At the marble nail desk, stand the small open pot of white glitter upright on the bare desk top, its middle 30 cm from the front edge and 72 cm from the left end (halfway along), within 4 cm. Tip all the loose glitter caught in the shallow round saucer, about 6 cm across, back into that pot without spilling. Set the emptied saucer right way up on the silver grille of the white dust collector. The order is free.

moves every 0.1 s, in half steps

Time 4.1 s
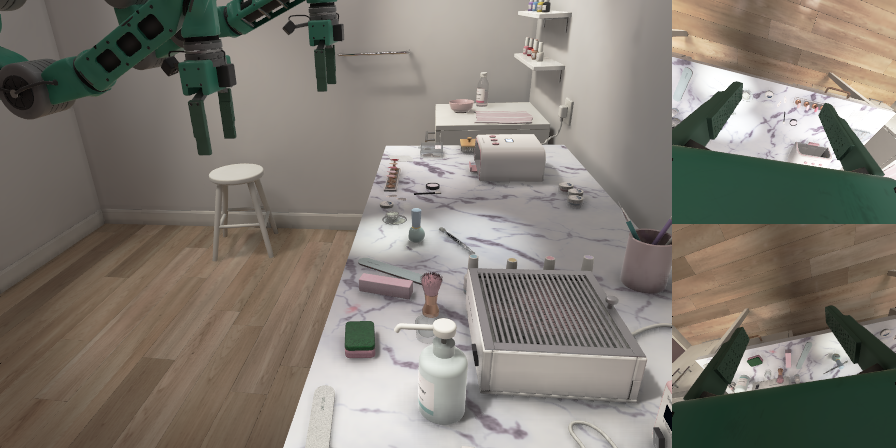C524 R445554469500600500517500598104e360527487 L493544556500600500517500598104e409506589

hold
B497499503
B488495509
B477489518
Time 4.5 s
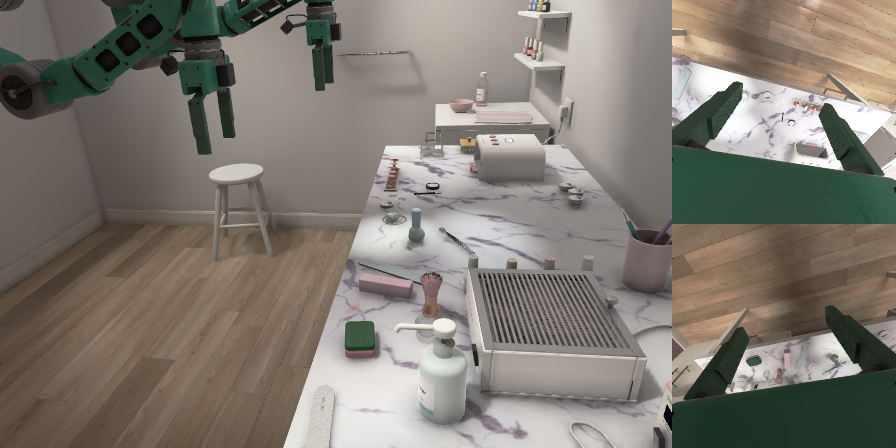C524 R444554470500600500516500599104e358527486 L491543558500600500516500599104e406506589

B466483527
B456478535
B449475540
B445473543
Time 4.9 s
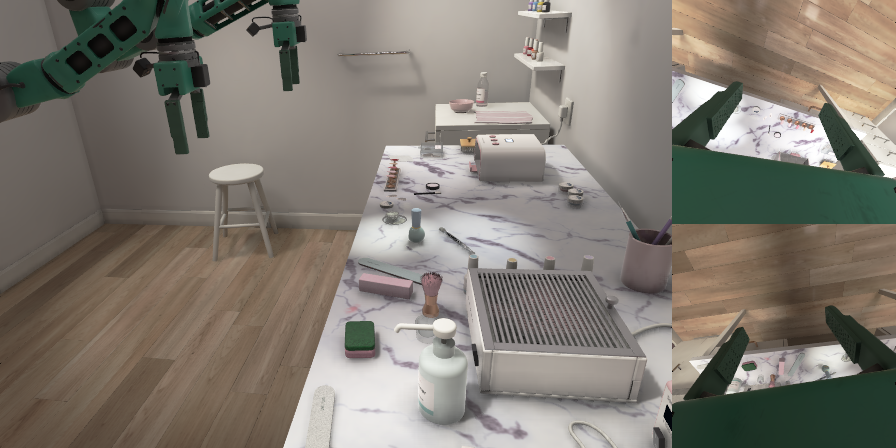C524 R431554473500600500505500600104e346527481 L467544565500600500505500600104e383506588

B443472546
B442471547
B445472544
B450475540
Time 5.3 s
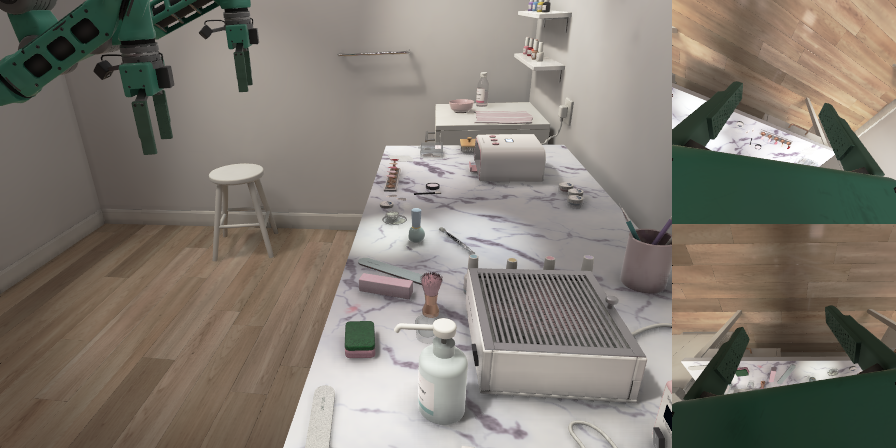C524 R414554475500600500491500600104e329527472 L438544572500600500491500600104e351506583

B458479534
B467484527
B477489518
B488495510
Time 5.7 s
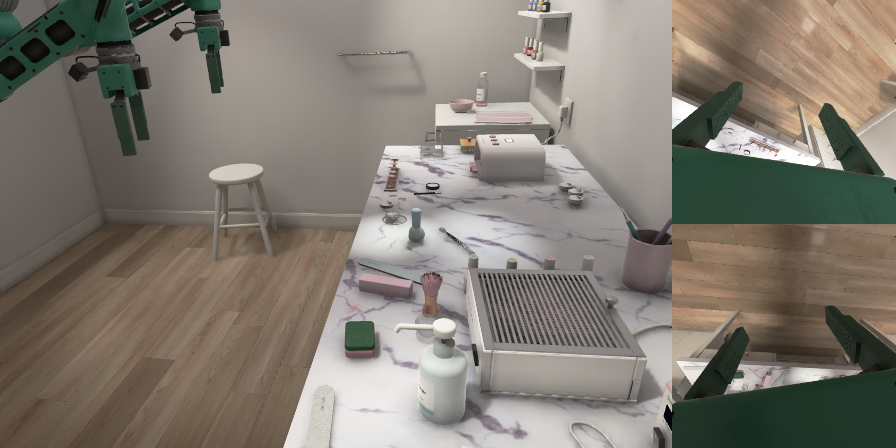C524 R405554475500600500484500599104e319527465 L422544573500600500484500599104e332506578

B497497505
B503493508
B506485516
B507477526
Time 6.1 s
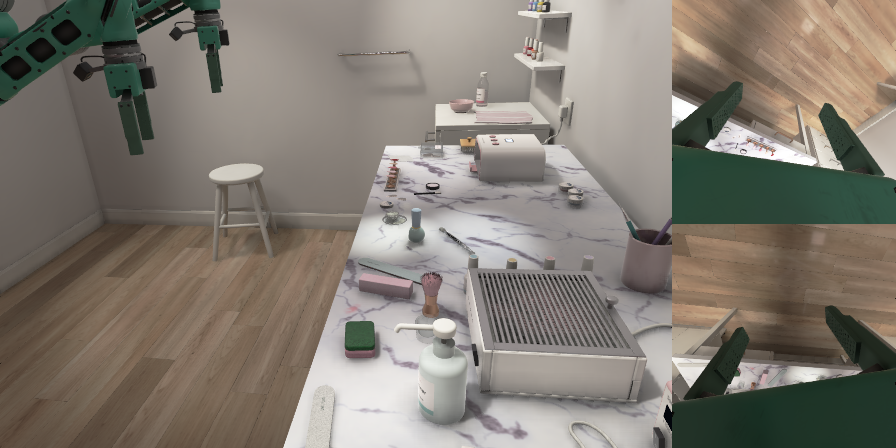C524 R409554476500600500481500598104e321527462 L422544574500600500481500598104e331506575

B509469534
B512462542
B515456549
B517451555
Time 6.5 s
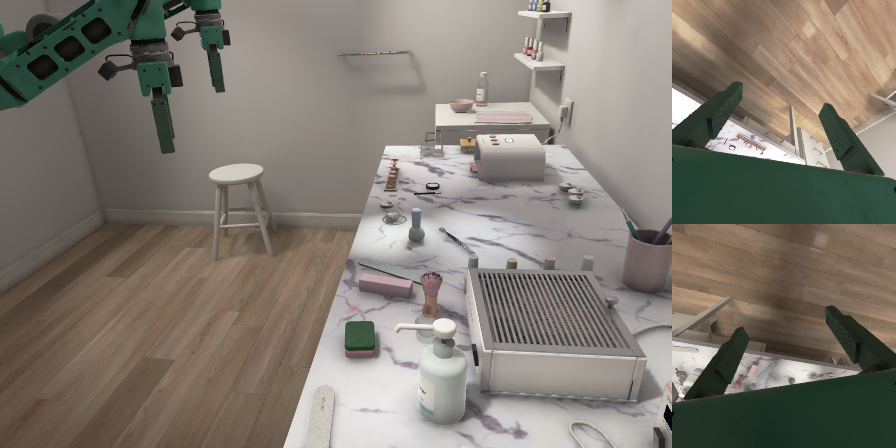C524 R422554475500600500468500595104e336527451 L423544575500600500468500595104e332506565

B518446561
B520442566
B522439569
B524435573
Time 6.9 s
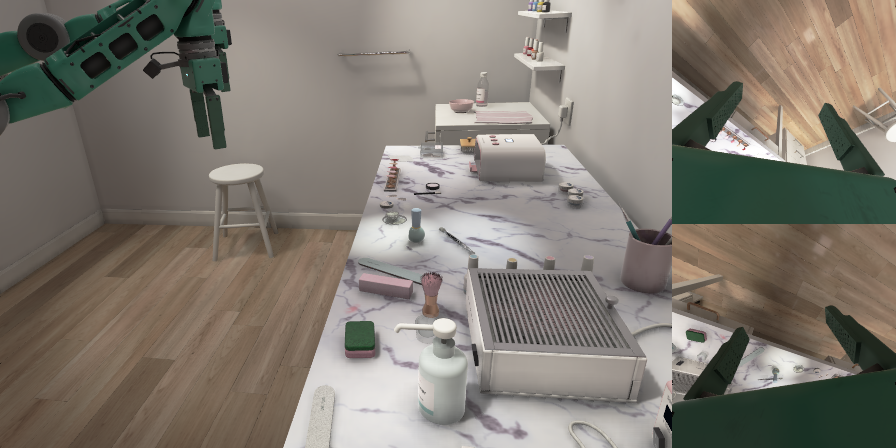C524 R443554478500600500450500586104e362527438 L423544576500600500450500586104e336506549

B525434575
B525433577
B525433577
B524433575
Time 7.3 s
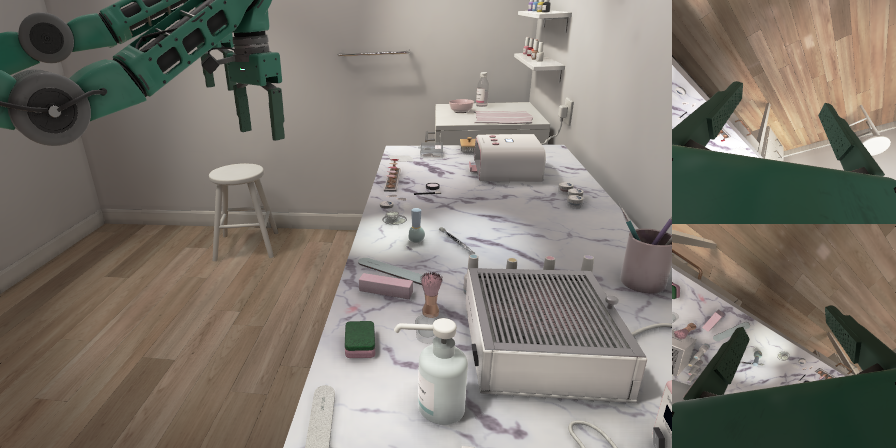C524 R465554487500600500431500573104e395527430 L424544577500600500431500573104e345506531

B524435574
B523437572
B522440568
B520444562
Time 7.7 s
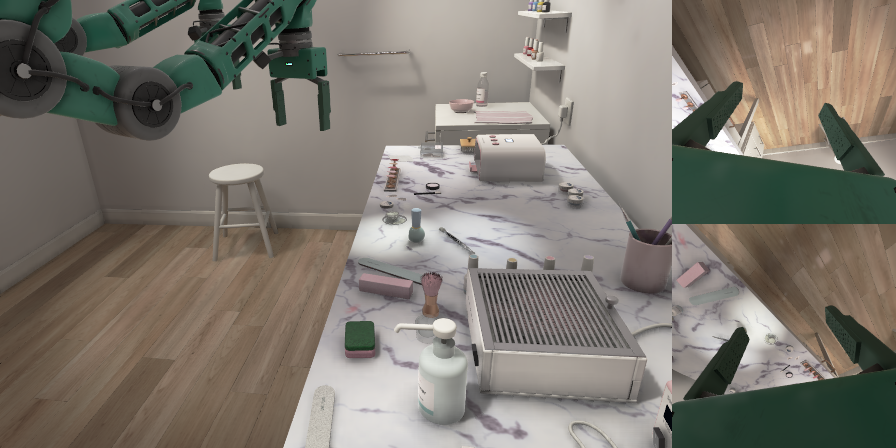C524 R484554499500600500418500557104e428527428 L424544579500600500418500557104e357506517

B518450557
B516455552
B513461544
B511466537
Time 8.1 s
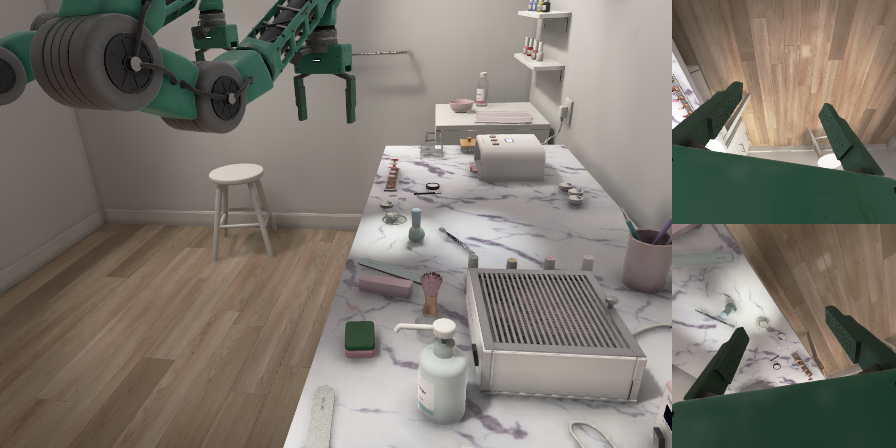C524 R494554510500600500410500544104e451527432 L424544580500600500410500544104e367506509

B508474529
B506481521
B503490513
hold
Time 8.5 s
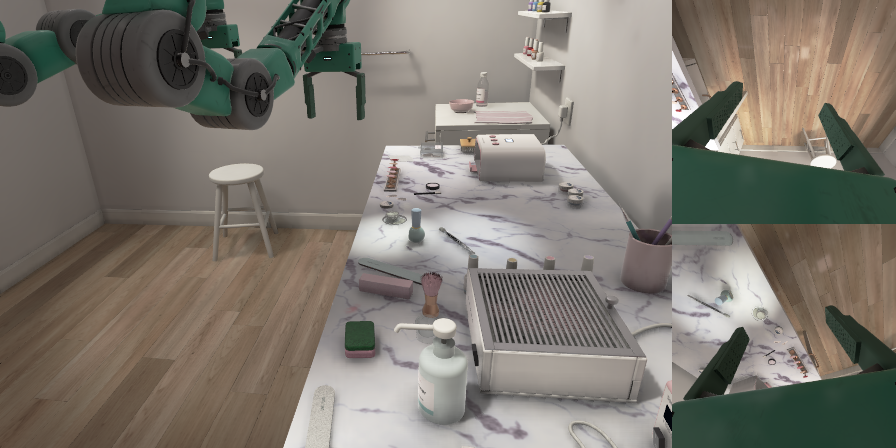C524 R498554515500600500408500539104e461527435 L424544581500600500408500539104e372506505

hold
hold
hold
hold
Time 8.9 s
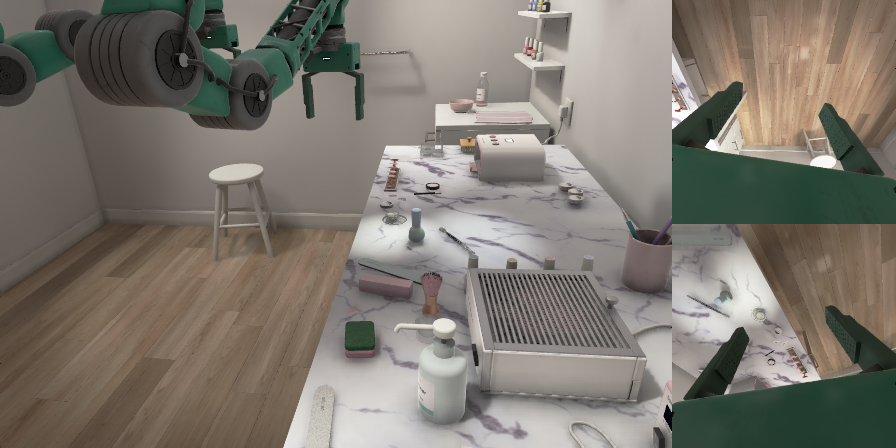C524 R498554514500600500408500539104e461527435 L424544581500600500408500539104e372506505

hold
R506508501500484500460
R512518503500464500460
R518530504500446500460
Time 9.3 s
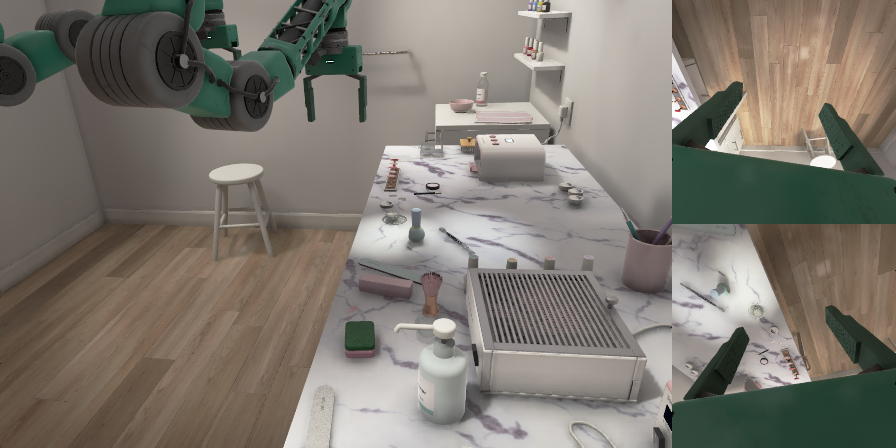C524 R499556515500600500403500524104e461527435 L424544581500600500408500539104e372506505

R520534504500436500500
R522538504500428500460
R524538504500426500460
R524540504500426500460
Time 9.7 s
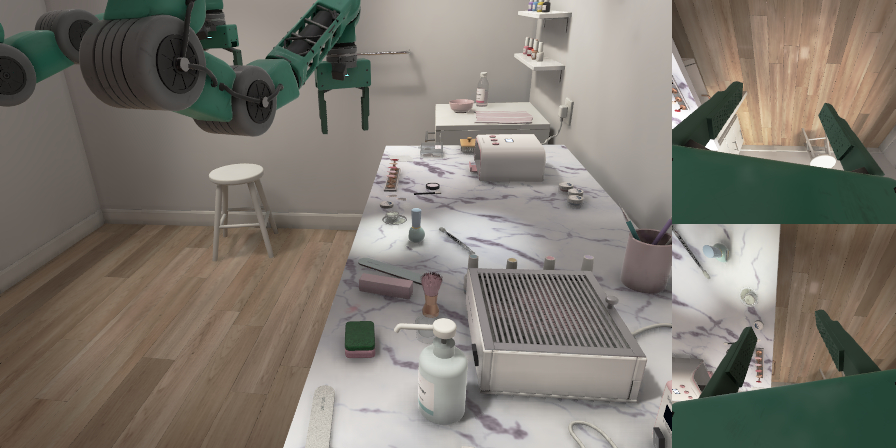C524 R503564516500600499403500476073e462529436 L424544581500600500408500539104e372506505

R524540504500426500500
R524538504502426498500e502500500
R524538504502424500500e502500498
R524538504500426500500e504498500 Le500500500
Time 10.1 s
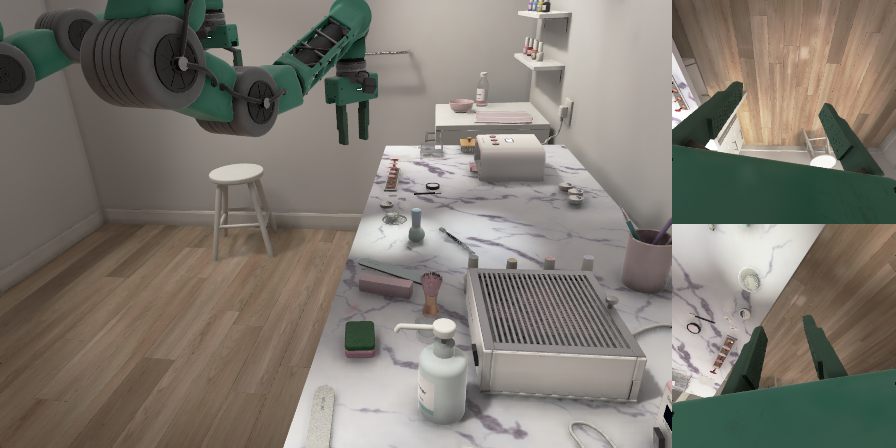C524 R508572516500600500427500432047e463530436 L424544581500600500408500539104e372506505

R524540504500424500500e506500505 Le500504500
R526538505500424498500
R524540504502424500500
R524540504502424500500
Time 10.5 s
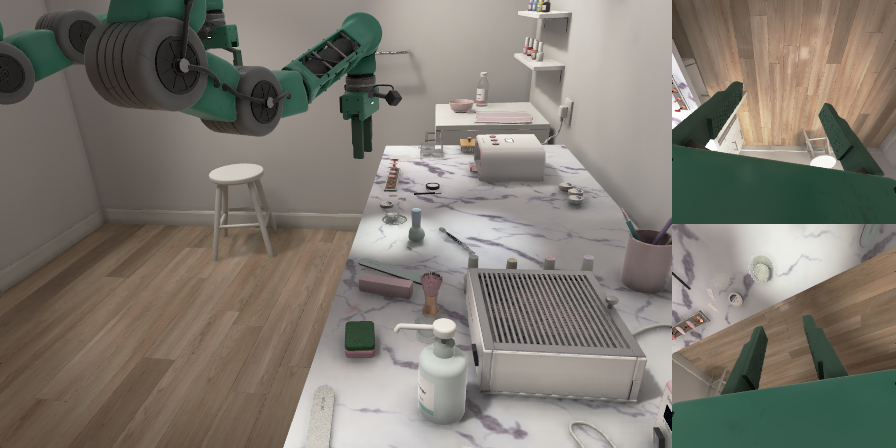C524 R513580517499600500470500404047e464530437 L424544581500600500408500539104e372506505

R524538504500426500500
R524538504500424498500
R523540506500424498500
R524540504502424500500
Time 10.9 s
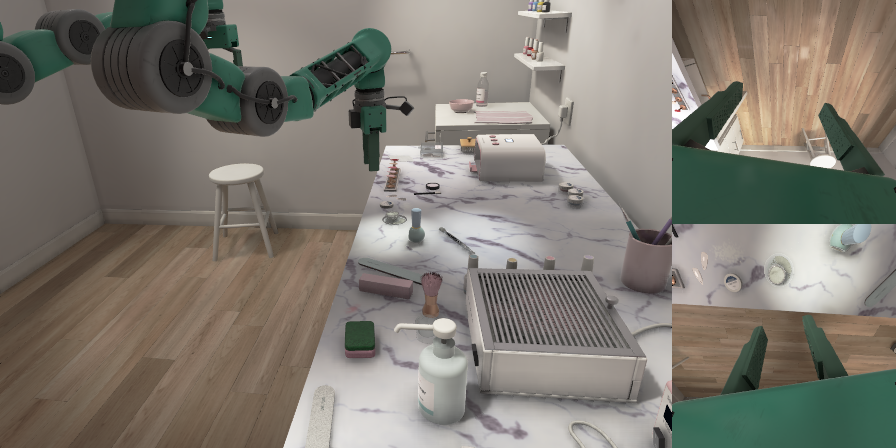C524 R517587518500600500521500402047e466530439 L424544581500600500408500539104e372506505

R524540504500424500500
R526538505500426500500
R524540504500426500500
R524538504502424500500
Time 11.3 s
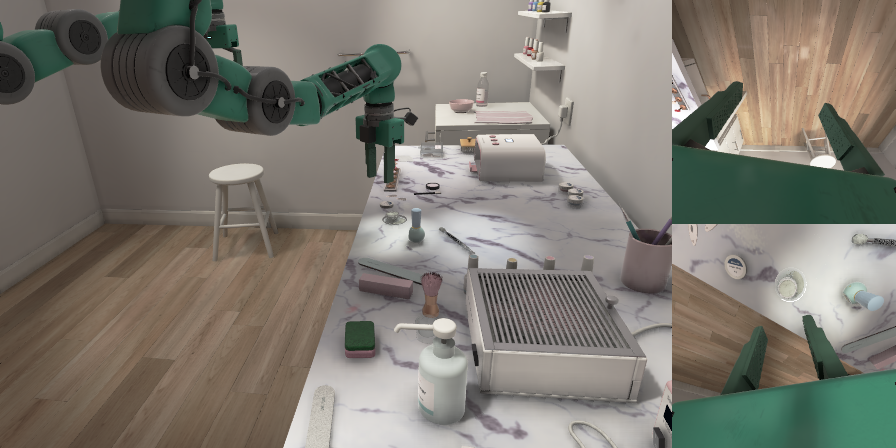C524 R522595519500600499566500425047e468530441 L424544581500600500408500539104e372506505

R524538504502424500500
R524538504500426498500
R522536504500428498500
R518532504500438500500
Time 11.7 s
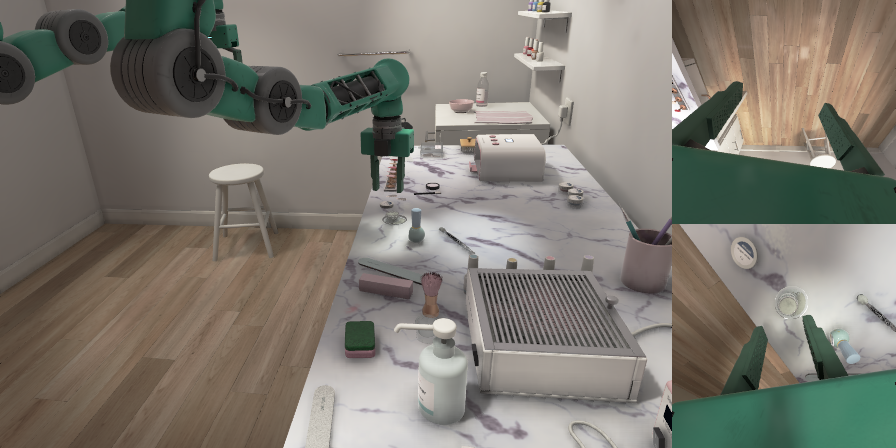C524 R527602520500600500594500467047e471531444 L424544581500600500408500539104e372506505

R514530503500448500500
R510530503502470500500
R506530501
R502520498
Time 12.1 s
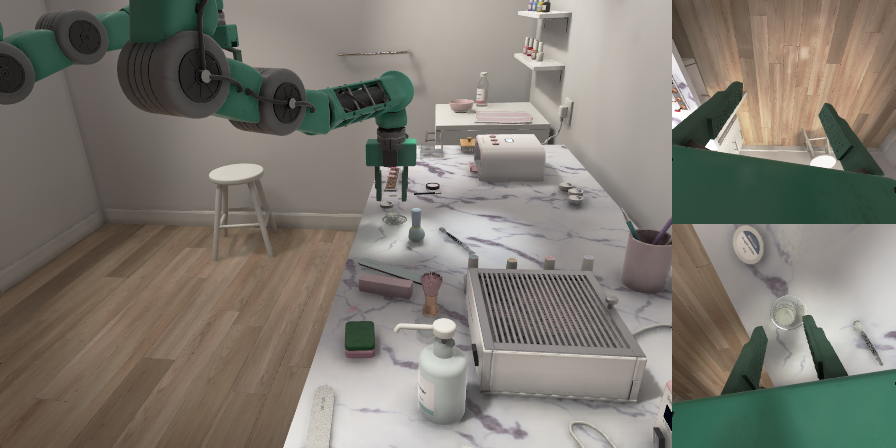C524 R528608520500600500599500484047e472532445 L424544581500600500408500539104e372506505

hold
hold
R500500500
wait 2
R500516500
R500532500
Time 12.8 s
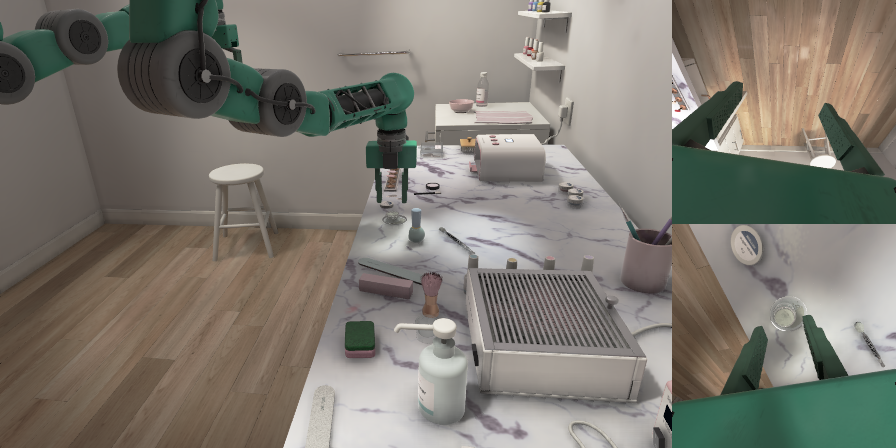C524 R528609520500600500599500484047e473532445 L424544581500600500408500539104e372506505

R498542498
R500540498500498498500
R500534498
R500524498
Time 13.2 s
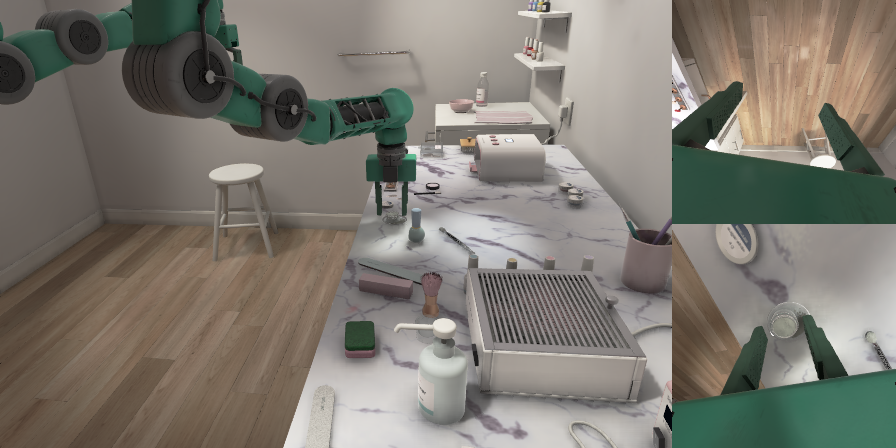C524 R528617520500600500599500485047e473534446 L424544581500600500408500539104e372506505

R500512500500500500500
hold
hold
R500500500500500500481
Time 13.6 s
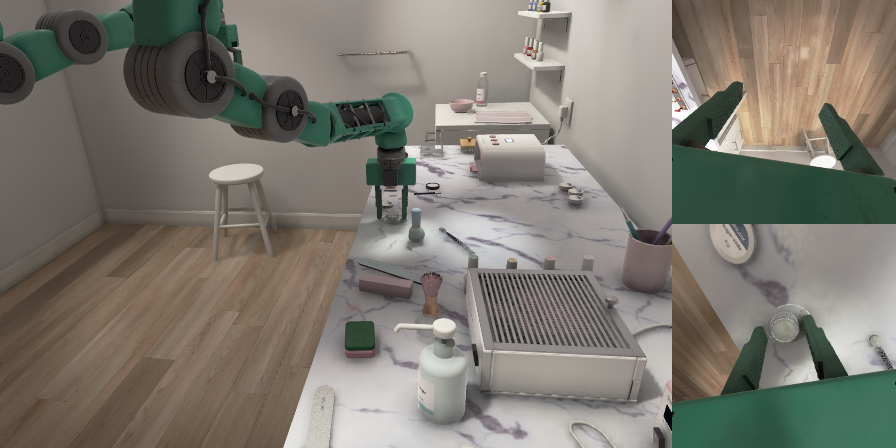C524 R528619520500600500599500485047e473535446 L424544581500600500408500539104e372506505

hold
hold
hold
hold
